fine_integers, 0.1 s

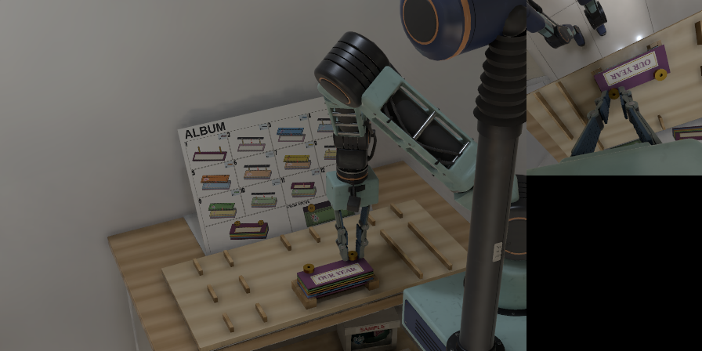R 416 106 92, -1 0 -100, 15 99 0, 21. Base. Camera -927 765 1214, 80 -28 -53, -36 -93 -5
41568,10635,9190,-2286,-31252,-5,2149,0,0,0

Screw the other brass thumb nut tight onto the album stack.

41569,10639,9088,-9569,-29864,33,1584,-16,-5,0
